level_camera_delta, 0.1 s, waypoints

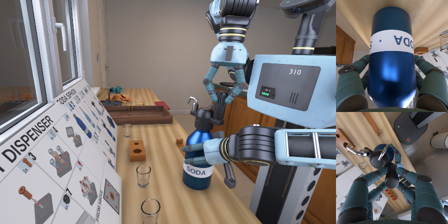R 150 90 446, 0 100 0, 95 0 -31, 17, tips 18 -17 131, 19 16 131, -19 17 131, -19 -17 131. L 124 283 476, -30 57 77, -94 -1 -35, 84, tips 19 49 132, 19 -51 132, -19 -51 132, -19 51 132. Base. Camera 1253, 2 31 95, 100 -7 0

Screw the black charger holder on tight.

R499500500500405500501t500500500i500501500m500500500r500500500 L500503501499501499485t500451491i501564478m502571475r502436479 B500500500
